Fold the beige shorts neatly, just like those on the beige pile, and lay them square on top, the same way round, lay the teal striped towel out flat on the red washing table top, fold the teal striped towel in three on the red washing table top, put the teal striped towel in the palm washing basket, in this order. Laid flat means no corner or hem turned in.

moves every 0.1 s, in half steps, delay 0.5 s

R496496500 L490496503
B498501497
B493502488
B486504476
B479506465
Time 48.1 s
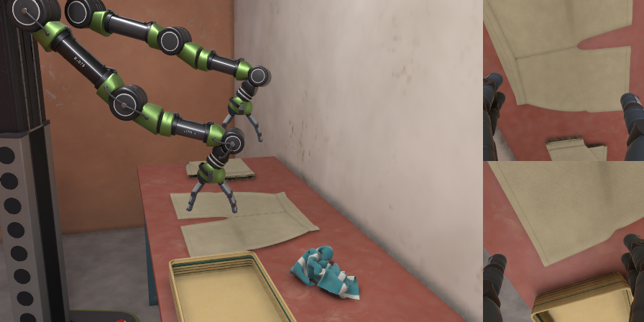C516 R478646629500600500600500497126t500425646i512574647m488574647e414560631 L500604698500600500400500503126t500575645i512426647m488426647e439518720

B473508455
B468510445
R492496503 B464512437
B460514431
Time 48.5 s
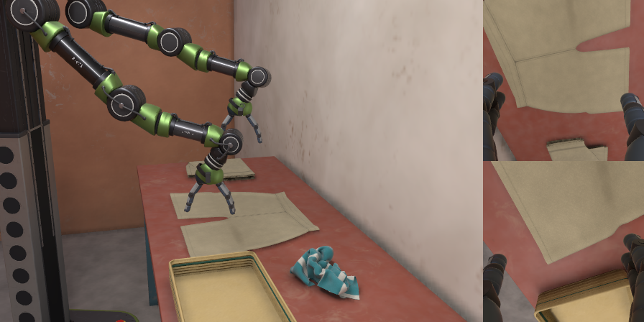C516 R475646626499600500600501494126t500425646i512574647m488574647e412560631 L499604695499600500400499505126t500575645i512426647m488426647e438518718

B458515427
B457515424
B456515424
B456515425
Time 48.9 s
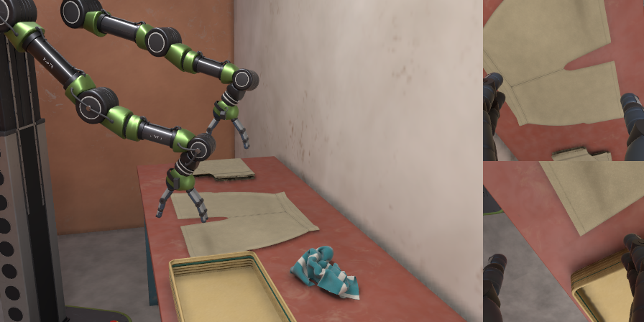C516 R451646610500600500598500480126t500425646i512574647m488574647e391560624 L485604674500600500402500520126t500575645i512426647m488426647e430518707

B459515428
B462513433
B466511441
B470510449
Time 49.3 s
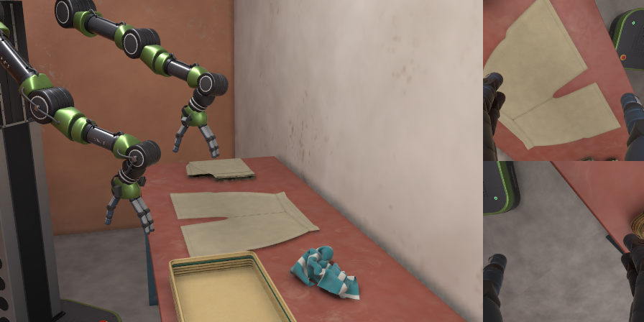C516 R407646591500600500590500455126t500425646i512574647m488574647e349560620 L456604644500600500410500544126t500575645i512426647m488426647e409518689

B476508458
B482505469
B489503481
hold
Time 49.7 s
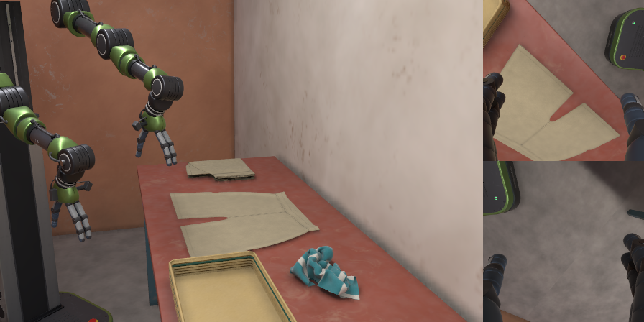C516 R372646585500600500580500440126t500425646i512574647m488574647e325559622 L430604628500600500420500560126t500575645i512426647m488426647e394518682

hold
hold
hold
hold
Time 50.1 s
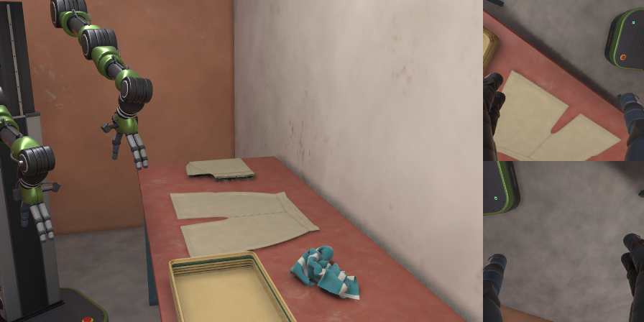C516 R349646584500600500572500431126t500425646i512574647m488574647e304559628 L412604621500600500428500569126t500575645i512426647m488426647e381519677

hold
hold
hold
hold
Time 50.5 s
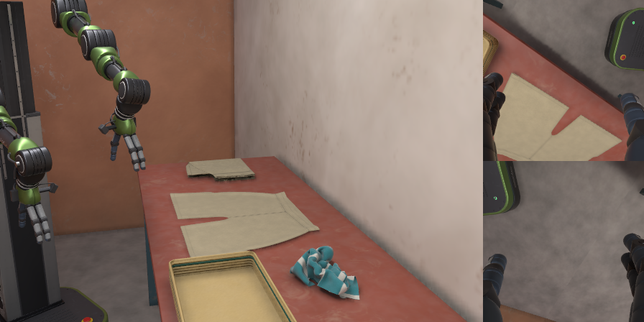C516 R350646584500600500572500430126t500425646i512574647m488574647e304559628 L413604620500600500428500569126t500575645i512426647m488426647e381519677

hold
hold
hold
hold
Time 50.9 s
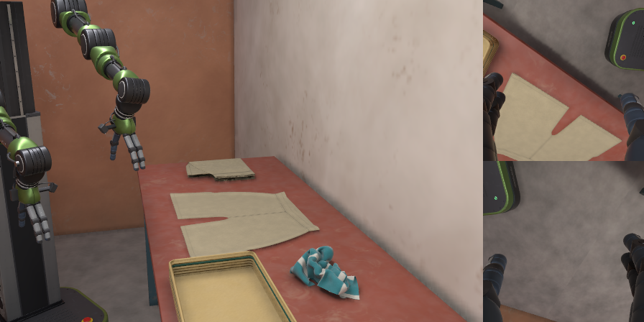C516 R349646584500600500572500430126t500425646i512574647m488574647e303560629 L412604620500600500428500569126t500575645i512426647m488426647e381518677

B504505503
B511514509
B518524515
B524533521
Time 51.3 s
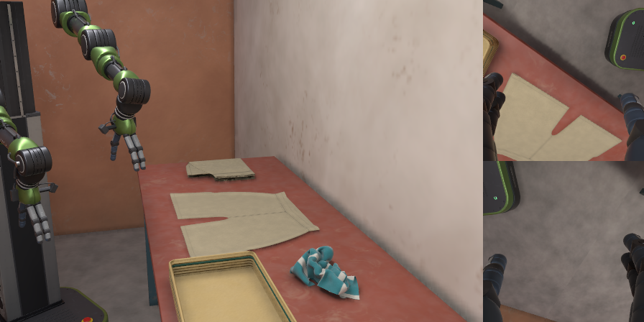C516 R350646584500600500572500430126t500425646i512574647m488574647e304559628 L412604620500600500428500569126t500575645i512426647m488426647e381518677

B530541526
B534546529
B537549531
B537551532
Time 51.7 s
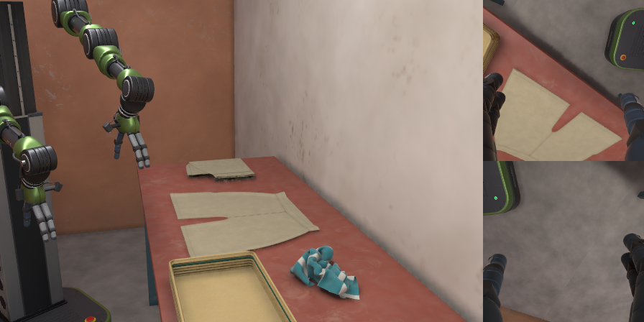C516 R355646586501600500573500432126t500425646i512574647m488574647e308559629 L417603623501600500427500568126t500575645i512426647m488426647e385518679

B536550531
B534547529
B531542527
B526536523
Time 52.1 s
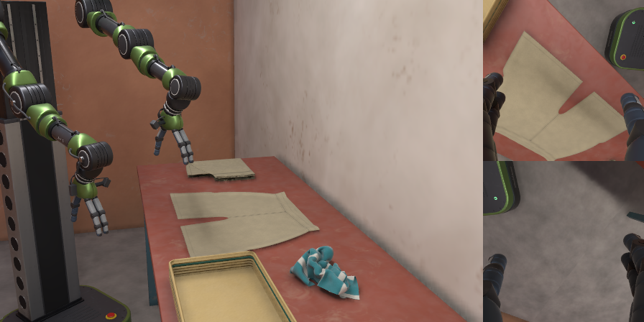C516 R392646597500600500578500438126t500425646i512574647m488574647e337559635 L450604639500600500421500562126t500575645i512426647m488426647e409519691

B521527518
B514518512
B506508505
hold
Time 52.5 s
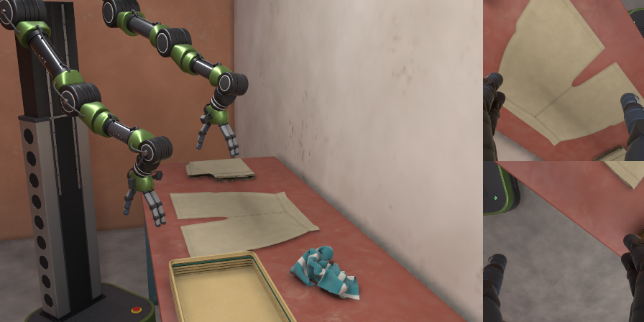C516 R429646613500600500584500446126t500425646i512574647m488574647e371560647 L484604660500600500416500554126t500575645i512426647m488426647e439518708

hold
hold
hold
hold
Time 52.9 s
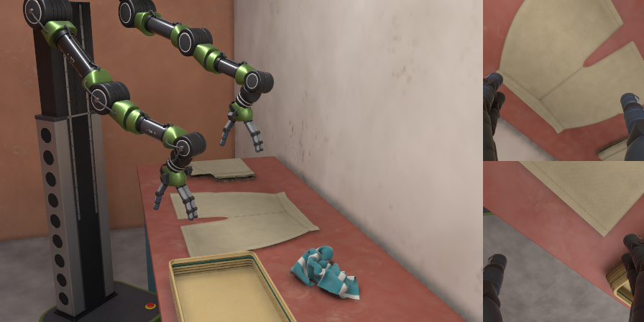C516 R449646623499600500586500450126t500425646i512574647m488574647e391560655 L501604673499600500414499550126t500575645i512426647m488426647e455518720

hold
hold
hold
hold
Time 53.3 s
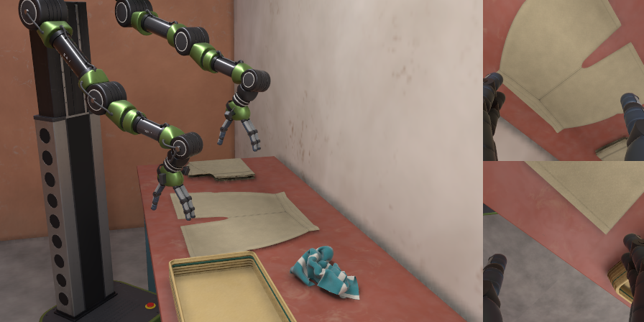C516 R446646622500600500586500450126t500425646i512574647m488574647e392560655 L498603672500600500414500550126t500575645i512426647m488426647e455518720

hold
hold
R505498511498502498500t500501500i500499500m500499500 L503500512500496498500t500498500i500502500m500502500
R512500519496504498500t500504502i500497501m500497501 L512504517500490496500t500495502i500504502m500504502
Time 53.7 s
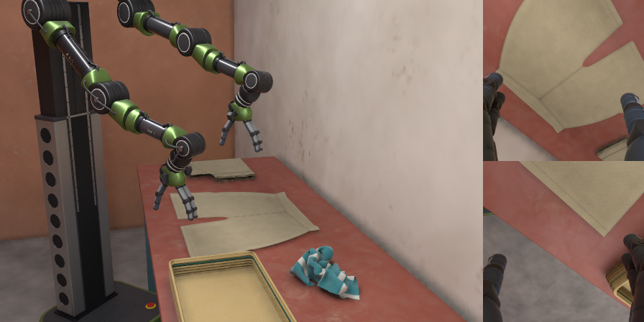C516 R448646623500600500586500450126t500425646i512574647m488574647e392560655 L500604673500600500414500550126t500575645i512426647m488426647e456518720

R517500526494504497500t500503500i500497500m500497500 L519508522499486494500t500497500i500503500m500503500
R519500528491504495500t500506502i500495501m500495501 L521508524499482492500t500494502i500505501m500505501e508524515
R522500532491506495500t500501499i500498499m500498499 L523510528499480492500t500499499i500501499m500501499e504532522
R522500536491506495500t500503501i500498501m500498501 L523512528499480492500t500497501i500502501m500502501e503534524
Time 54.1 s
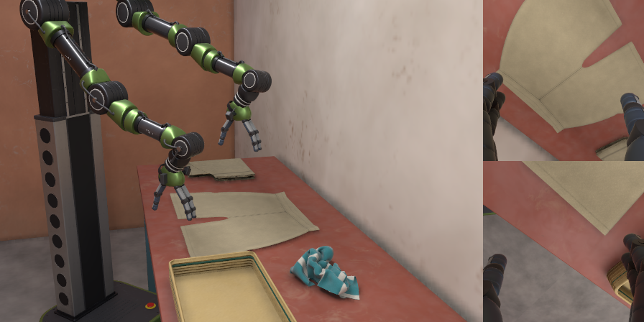C516 R447646622500600500586500449126t500425646i512574647m488574647e392560655 L500604672500600500413500550126t500575646i512426647m488426647e455519721

R525498539491508495500t500510502i500492502m500492502 L525512529499478492500t500489502i500507502m500507502e509524523
R525500543491508493500t500502499i500497500m500497500 L530514531499476490500t500497499i500503499m500503499e512514521
R525500545491510493500i500498499m500498499 L532514535499474490500e515514522
R526500551491510493500t500498497i500500498m500500498 L532516537499472490500t500502498i500499498m500499498
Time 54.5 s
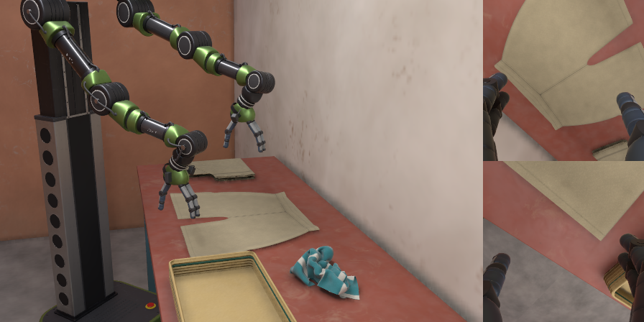C516 R451646626502600496585496447122t500430647i512569647m488569647e392561657 L504606675504600500409503542122t500570647i512431648m488431648e456521723

R526498553491510493500t500500499i500501500m500501500 L533514539499470490500t500499500i500499500m500499500
R525498558491510491500t500509502i500494501m500494501 L533514541499468490500t500491501i500506501m500506501
R523498560493512491500t500502501i500499500m500499500 L535516542499468490500t500499500i500502500m500502500
R523496562493512491500t500509502i500493501m500493501 L533516545499466490500t500493501i500507501m500507501
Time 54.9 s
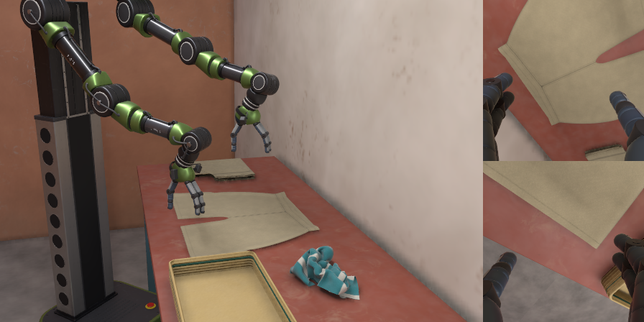C516 R456647633505599490582490444112t500435647i512564648m488564648e392563662 L510609679509600501405508529110t500563647i512436648m488436648e457527727

R522496566495514491500t500499499i500501499m500501499 L533516547499464492500t500501499i500500499m500500499
R520496570495514491500t500500499i500500499m500500499 L534516549499464492500t500498500i500501500m500501500
R516494573495514491500t500507500i500494500m500494500 L534516551499462492500t500490501i500507501m500507501
R515494575495514491500t500502499i500497499m500497499 L530516553499462492500t500498499i500503499m500503499
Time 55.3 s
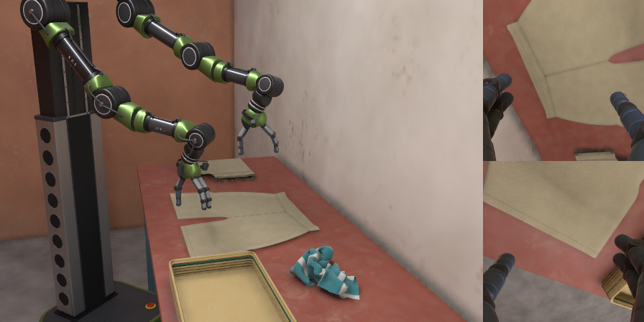C516 R461647642509598484578483439109t500437647i512563648m488563648e391566668 L517612685514599503401514510107t500561647i512437647m488437647e459532732

R511494577497516490500t500502499i500497499m500497499 L528514555499460492500i500503499m500503499
R507494580499516492500t500501500i500498500m500498500 L526516555497460492500t500500499i500501499m500501499
R503492582499516492500t500501500i500498500m500498500 L526516555497458492500t500488500i500508501m500508501
R501492582501516492500t500506501i500495501m500495501 L526516555497458494500t500498500i500502500m500502500
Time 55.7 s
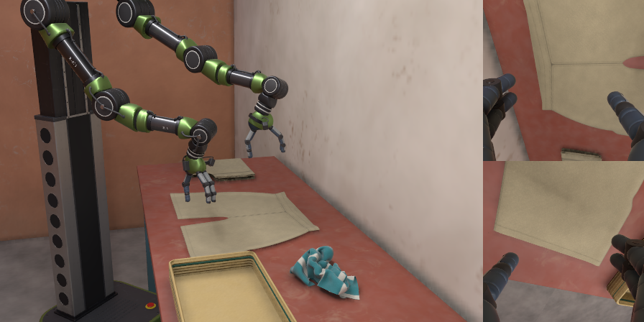C516 R465646654513597479571477433105t500439646i512561647m488561647e389568674 L524616693518598506402518488103t500560646i512439647m488439647e460535737

R498492585501516492500t500501499i500497500m500497500 L523514558497458494500t500492500i500507500m500507500
R496490585503516494500t500504500i500497500m500497500 L522512556498458496500t500504499i500501499m500501499
R490490588503516494500t500511500i500491500m500491500 L518514556498458496500
R486488586505516493500t500500499i500501500m500501500 L516512557496458496500t500501500i500500499m500500499
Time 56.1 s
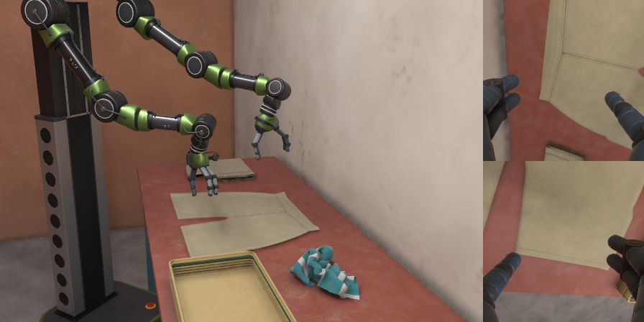C516 R468645670516596475562471427096t500443646i512556647m488556647e385572682 L531619704520597510411523461092t500554646i512445647m488445647e460543746

R480488587506516495500t500506500i500495500m500495500 L512514557496458496500t500500499i500501500m500501500
R478488587507516495500t500498499i500499499m500499499 L510512555496458496500t500499500
R476488587508516497500t500504500i500497500m500497500 L510512553496458498500t500495500i500504500m500504500
R471488586510516497500t500501500i500498500m500498500 L508510551494458499500t500497500
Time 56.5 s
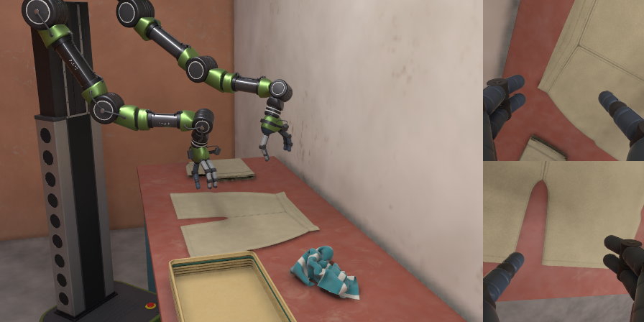C516 R467644686517595475552469421086t500448646i512552647m488552647e381575687 L536622715519597514425524439085t500551646i512449647m488449647e461547752

R469486582510516499500t500504500i500497500m500497500 L506510552494458501500t500493500i500505500m500505500
R463488581510516501500t500508500i500494500m500494500 L504510550492460501500t500498500
R463486581510516501500t500502500i500499500m500499500 L504508550492460501500t500495500i500504500m500504500
R459486579510514501500t500508500i500494500m500494500 L501508548492460501500t500499500i500501500m500501500
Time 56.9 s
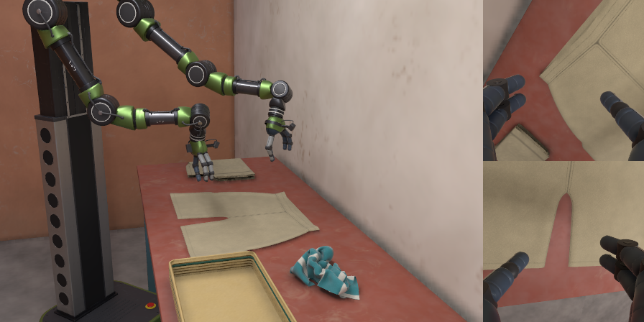C516 R464642702517596476543471415079t500451646i512548647m488548647e376577692 L539625725516597516444523420083t500550645i512450646m488450646e459552759

R458484577510514503500t500498500i500499500m500499500 L499506544492462501500t500495500i500503500m500503500
R456486573510512503500t500500499i500498500m500498500 L497506543492464501500t500499500i500501500m500501500
R456486569513512505500t500498500 L497504541492464501500t500496500i500504500m500504500
R453484568513512505500 L496504539492466501500t500499500
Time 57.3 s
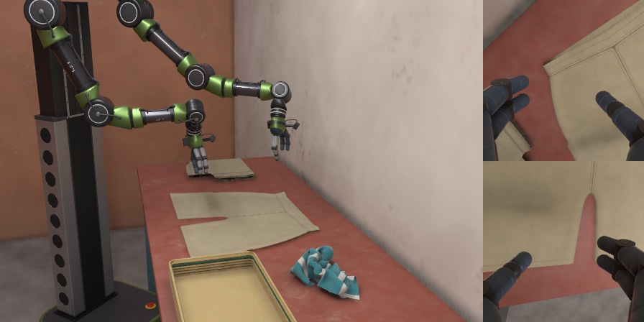C516 R458640717515597480534476409069t500457646i512544647m488544647e371579695 L540627734511598516466519408073t500545645i512455646m488455646e457556765

R453484564511512505500t500505500i500497500m500497500 L496504535492468501500t500496500
R452484560511510505500t500503500 L496504533492470501500t500490499i500507500m500507500
R454484556511510507500t500505500i500496500m500496500 L495502531492470501500t500497500i500502500m500502500
R453486552511508507500t500512498i500490499m500490499 L495502531492472503500t500492499i500507500m500507500
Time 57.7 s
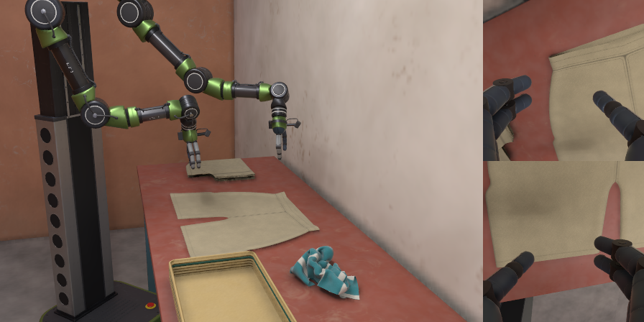C516 R452638729512598484528481406068t500457645i512542647m488542647e367580697 L541629741507599513486514402069t500542645i512457646m488457646e455559769

R455486549509508507500t500502500i500498500m500498500 L495500527492474503500t500502500i500501500m500501500
R459486545509508505500t500508499i500493499m500493499 L495500525492476503500t500500501i500503500m500503500
R460486541509506507500t500497501i500500501m500500501 L495498523492478501500t500502501
R462488537509506505500t500500501i500499500m500499500 L494498521492480501500t500499500i500503500m500503500
